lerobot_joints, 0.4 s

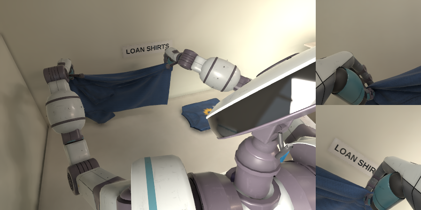R joints 88 25 -67 87 21 -56 55, 936 18 434, 54 12 -83, 81 17 56, 1, tips 21 51 151, 26 74 154, 5 71 153. L joints 56 29 12 88 23 -64 -4, 872 579 431, 54 11 -83, -82 -17 -55, 2, tips 24 -49 152, 33 -72 155, 7 -70 154. Torso joints 538. Base. Camera -130 212 959, 78 -10 -62, -13 -99 -1
{"right_j1.pos": 88.2, "right_j2.pos": 25.5, "right_j3.pos": -66.5, "right_j4.pos": 87.3, "right_j5.pos": 21.2, "right_j6.pos": -56.3, "right_j7.pos": 55.3, "right_grip.pos": 1, "right_thumb_x.pos": 21.3, "right_thumb_y.pos": 50.7, "right_thumb_z.pos": 151.0, "right_index_x.pos": 26.3, "right_index_y.pos": 73.9, "right_index_z.pos": 154.3, "right_middle_x.pos": 5.5, "right_middle_y.pos": 71.2, "right_middle_z.pos": 153.2, "left_j1.pos": 55.7, "left_j2.pos": 29.2, "left_j3.pos": 11.9, "left_j4.pos": 87.8, "left_j5.pos": 22.7, "left_j6.pos": -64.4, "left_j7.pos": -3.7, "left_grip.pos": 1, "left_thumb_x.pos": 24.2, "left_thumb_y.pos": -49.3, "left_thumb_z.pos": 151.9, "left_index_x.pos": 32.6, "left_index_y.pos": -72.1, "left_index_z.pos": 154.6, "left_middle_x.pos": 6.7, "left_middle_y.pos": -70.4, "left_middle_z.pos": 154.0, "t1.pos": 538.1, "forward.pos": 0.0, "left.pos": 0.0, "turn_left.pos": 0.0}

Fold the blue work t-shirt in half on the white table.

{"right_j1.pos": 85.5, "right_j2.pos": 28.9, "right_j3.pos": -67.9, "right_j4.pos": 94.2, "right_j5.pos": 19.6, "right_j6.pos": -58.9, "right_j7.pos": 58.4, "right_grip.pos": 0, "right_thumb_x.pos": 26.5, "right_thumb_y.pos": 81.6, "right_thumb_z.pos": 136.2, "right_index_x.pos": 28.9, "right_index_y.pos": 49.5, "right_index_z.pos": 144.1, "right_middle_x.pos": 6.1, "right_middle_y.pos": 61.6, "right_middle_z.pos": 148.7, "left_j1.pos": 48.8, "left_j2.pos": 29.0, "left_j3.pos": 14.6, "left_j4.pos": 94.5, "left_j5.pos": 23.4, "left_j6.pos": -66.1, "left_j7.pos": -2.5, "left_grip.pos": 0, "left_thumb_x.pos": 26.5, "left_thumb_y.pos": -82.5, "left_thumb_z.pos": 135.7, "left_index_x.pos": 29.1, "left_index_y.pos": -48.0, "left_index_z.pos": 143.8, "left_middle_x.pos": 6.9, "left_middle_y.pos": -58.9, "left_middle_z.pos": 148.0, "t1.pos": 537.9, "forward.pos": 0.1, "left.pos": 0.0, "turn_left.pos": 0.0}
